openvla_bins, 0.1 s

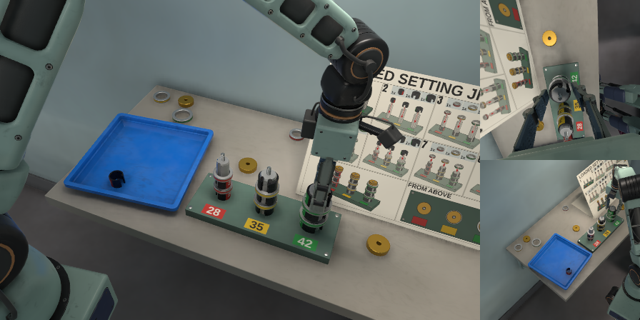R 147 55 709, -2 71 70, -26 67 -69, 57. Base. Camera 653, 2 -72 -70

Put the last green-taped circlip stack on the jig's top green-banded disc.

128 128 128 128 128 128 105 128 128 128
